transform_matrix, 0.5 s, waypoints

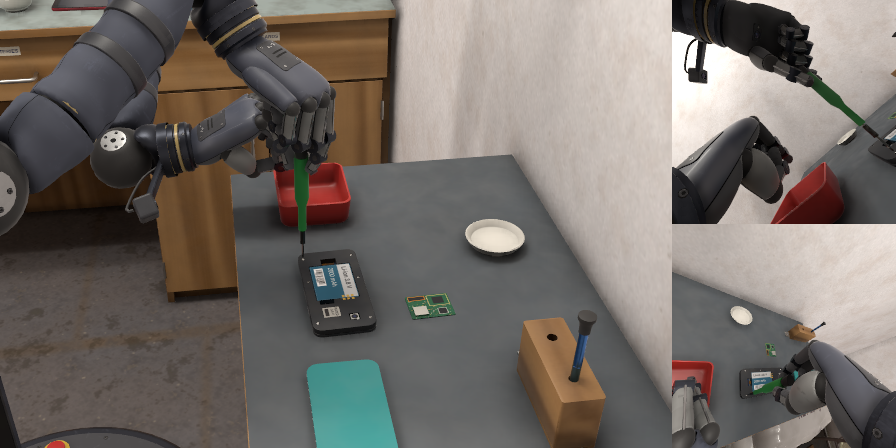R 412 -51 1022, 1 -9 -100, 93 -37 4, 2, tips 15 35 124, 16 59 125, 6 45 63, -10 43 56, -22 42 50. L 405 64 962, 84 25 -49, -51 3 -86, 0, tips 21 -44 80, 18 -48 125, 6 -43 74, -10 -40 67, -22 -39 60. Base. Camera 509 -868 1489, -6 83 -56, 100 7 -1
right matrix: 0.375 0.927 0.009 0.412 0.923 -0.373 -0.089 -0.051 -0.079 0.042 -0.996 1.022; gripper: 0.002; thumb: 0.015 0.035 0.124; index: 0.016 0.059 0.125; middle: 0.006 0.045 0.063; ring: -0.010 0.043 0.056; little: -0.022 0.042 0.050
left matrix: 0.198 -0.511 0.836 0.405 -0.969 0.027 0.246 0.064 -0.149 -0.859 -0.490 0.962; gripper: 0.000; thumb: 0.021 -0.044 0.080; index: 0.018 -0.048 0.125; middle: 0.006 -0.043 0.074; ring: -0.010 -0.040 0.067; little: -0.022 -0.039 0.060
base: 0.000 0.000 0.000

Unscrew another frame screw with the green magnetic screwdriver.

right matrix: 0.367 0.930 0.012 0.412 0.927 -0.365 -0.089 -0.051 -0.078 0.044 -0.996 1.017; gripper: 0.000; thumb: 0.017 0.052 0.118; index: 0.019 0.042 0.118; ring: -0.011 0.042 0.056
left matrix: 0.198 -0.511 0.836 0.405 -0.969 0.028 0.246 0.064 -0.149 -0.859 -0.490 0.962; index: 0.017 -0.048 0.124; middle: 0.006 -0.043 0.075
